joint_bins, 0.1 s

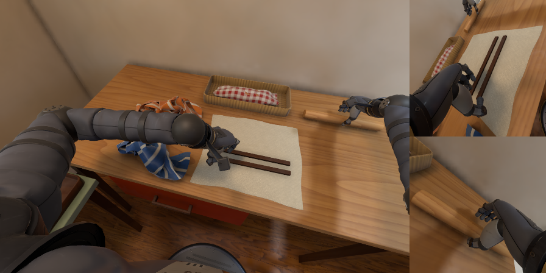R joints 60 30 -35 37 50 -43 -9, 775 -406 880, 17 0 -98, 98 1 17, 56, tips 15 11 124, 21 83 125, 4 82 125, -12 83 122, -27 85 110. L joints 64 40 -81 128 42 -71 50, 426 42 918, 0 0 -100, -79 62 0, 27, tips 16 -18 107, 16 -76 108, 7 -44 74, -10 -40 66, -21 -39 59. Torso joints 703. Base. Head 15 52. Camera 123 19 1408, 60 16 -79, 26 -97 0

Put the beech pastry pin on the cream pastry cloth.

128 128 128 127 128 129 127 150 128 128 128 128 128 128 128 128 128 128 128 128 128 128 128 129 136 128 130 137 137 114 78 128 128 128 128 128 128 128 128 128 128 128 128 128 128 128 128 128 128 128 128 128
